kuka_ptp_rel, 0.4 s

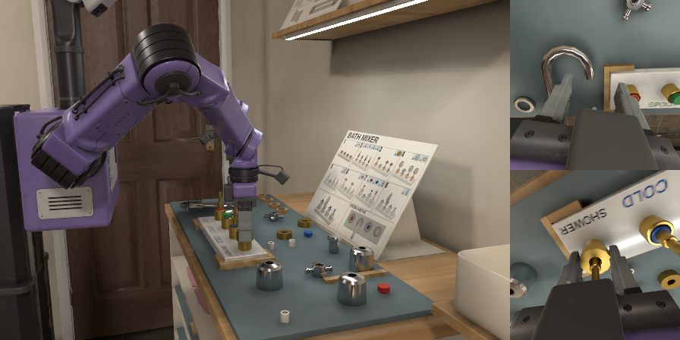R joints 137 36 40 121 -45 -70 -91, 421 -160 72, 0 0 -100, 16 99 0, 40. L joints 129 43 54 112 -40 -90 74, 459 171 123, 0 1 -100, -15 -99 0, 60. Torso joints 722. Base. Camera 226 -1140 395, 22 96 -17, 98 -22 -1

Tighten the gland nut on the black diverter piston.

R: PTP_REL {A1 6.93, A2 -9.55, A3 -8.29, A4 -0.18, A5 8.44, A6 9.60, A7 37.40}
R: GRIP(29.8)
